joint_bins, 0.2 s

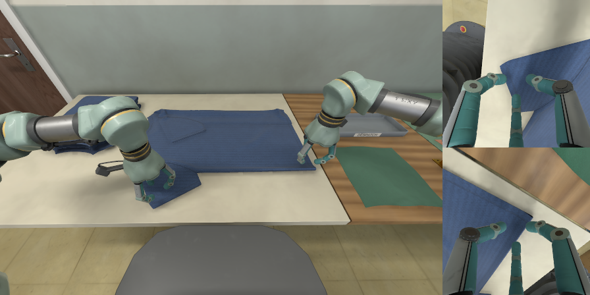R joints 96 53 -96 102 -120 106 15, 493 -299 850, 0 0 -100, -100 0 0, 39, tips 0 -28 147, 24 14 147, -24 14 146. L joints 89 47 -84 132 -126 116 93, 372 189 854, 0 0 -100, 69 73 0, 40, tips 0 28 147, 24 -14 147, -24 -14 147. Torso joints 247. Base. Head 0 45. Camera 107 0 1285, 71 0 -71, 0 -100 0

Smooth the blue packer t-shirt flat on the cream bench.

127 128 128 129 128 127 129 71 128 128 128 128 128 128 128 128 128 126 128 127 130 126 127 130 71 128 128 128 128 128 128 128 128 128 128 128 128 128 128 128
